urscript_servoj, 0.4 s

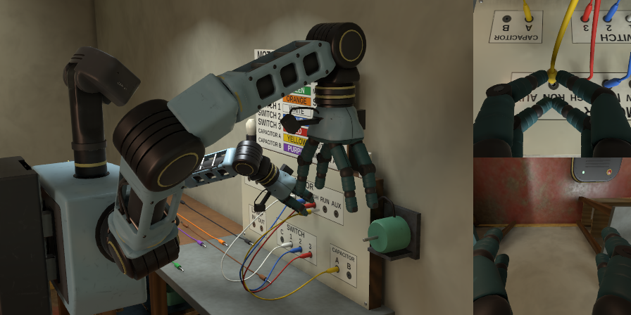R joints 18 136 4 93 -42 108 95, 320 -420 443, 0 0 -100, 0 100 0, 112, tips 19 -66 131, 19 66 131, -19 66 131, -19 -66 131. L joints 73 36 -64 102 37 -82 -33, 634 131 237, 75 -1 -66, 1 100 0, 7, tips 19 11 130, 19 -12 131, -19 -6 128, -19 6 128. Torso joints 684. Base. Camera -229 -1163 691, 45 87 -20, 89 -46 -3
servoj([0.3168, 2.3698, 0.0680, 1.6271, -0.7404, 1.8930, 1.6636]) # right
rq_move(0) # right
set_thumb([0.019, -0.066, 0.131]) # right
set_index([0.019, 0.066, 0.131]) # right
set_middle([-0.019, 0.066, 0.131]) # right
set_ring([-0.019, -0.066, 0.131]) # right
servoj([1.2723, 0.6211, -1.1144, 1.7758, 0.6525, -1.4237, -0.5795]) # left
rq_move(240) # left
set_thumb([0.019, 0.011, 0.130]) # left
set_index([0.019, -0.012, 0.131]) # left
set_middle([-0.019, -0.006, 0.128]) # left
set_ring([-0.019, 0.006, 0.128]) # left
set_torso([0.684])
set_base([0.000, 0.000, 0.0000])

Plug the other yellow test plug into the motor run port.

servoj([1.2716, 0.6183, -1.1149, 1.7614, 0.6484, -1.4128, -0.5835]) # left
rq_move(255) # left
set_thumb([0.019, 0.008, 0.129]) # left
set_index([0.019, -0.007, 0.129]) # left
set_middle([-0.019, -0.007, 0.128]) # left
set_ring([-0.019, 0.007, 0.128]) # left
set_base([0.000, 0.000, -0.0002])
